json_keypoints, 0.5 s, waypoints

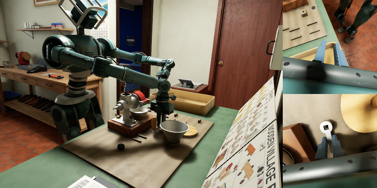R 610 -123 40, 0 0 -100, 97 -24 0, 13. L 439 299 147, -30 -63 -72, -74 63 -24, 22. Base. Camera 852 -991 450, -37 89 -27, 92 39 3
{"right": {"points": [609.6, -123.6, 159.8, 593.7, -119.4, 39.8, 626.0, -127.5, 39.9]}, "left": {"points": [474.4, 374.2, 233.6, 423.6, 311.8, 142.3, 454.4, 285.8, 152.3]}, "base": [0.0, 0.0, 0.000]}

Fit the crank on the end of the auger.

{"right": {"points": [601.8, -140.5, 205.3, 593.4, -133.3, 85.4, 613.0, -138.2, 85.4]}, "left": {"points": [474.4, 374.4, 233.5, 423.5, 311.9, 142.2, 454.3, 285.9, 152.3]}}
